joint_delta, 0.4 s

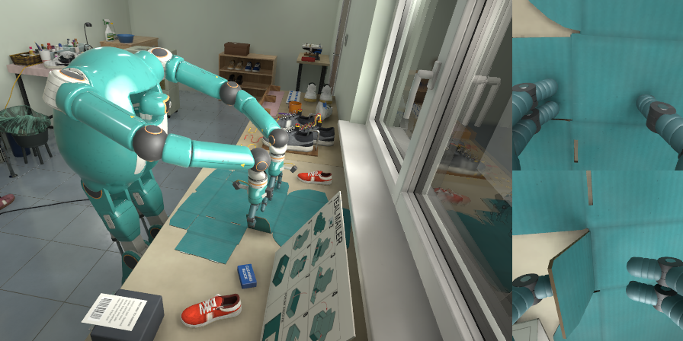R joints 79 30 -73 51 88 -74 -56, 586 -119 818, 0 13 -99, -1 99 13, 47, tips 0 -33 130, 12 31 131, -12 31 131. L joints 82 23 -84 41 -90 71 -54, 585 116 779, 0 1 -100, 1 -100 -1, 72, tips 0 45 145, 12 -44 147, -12 -44 147. Torso joints 483. Base. Camera 800 -933 1476, -23 84 -49, 95 30 6

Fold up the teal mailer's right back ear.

R528393506399486499509498t500502500i500500500m500500500 L493487499477499490488507t500505500i500499501m500500501 T499
